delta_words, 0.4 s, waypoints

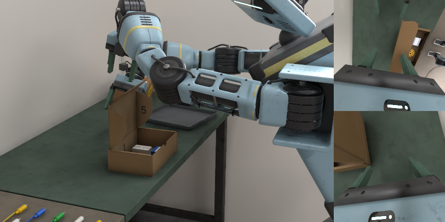R -165 567 1790, -35 80 -49, -92 -19 34, 100. L -146 393 1632, -20 95 24, 90 27 -34, 64. Base. Camera 680, 0 30 95, 100 1 0

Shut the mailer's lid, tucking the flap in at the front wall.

R left 6 down 5 near 11 tipaway 0 L right 0 tipaway 0 B500500500
